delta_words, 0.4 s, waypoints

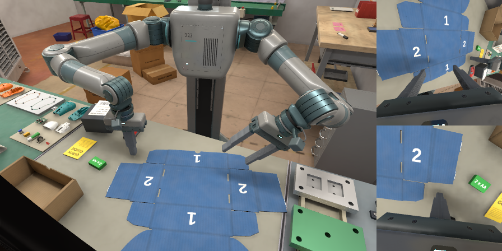R -215 570 555, 0 100 0, -99 0 11, 0. L 150 490 460, -58 79 17, -81 -59 0, 90. Base. Camera 595, -1 63 78, 100 1 0

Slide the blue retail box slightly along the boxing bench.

R right 0 open 1 L left 80 up 13 near 27 tipnear 5 cw 5 tipright 21 B500500500
